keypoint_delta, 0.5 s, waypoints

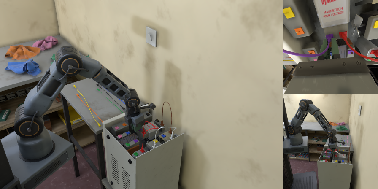R -18 899 1070, 13 99 10, 57 0 -82, 9. Camera 968, 0 55 84, 100 -1 0

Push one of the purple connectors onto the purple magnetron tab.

R501498499487500513505501488
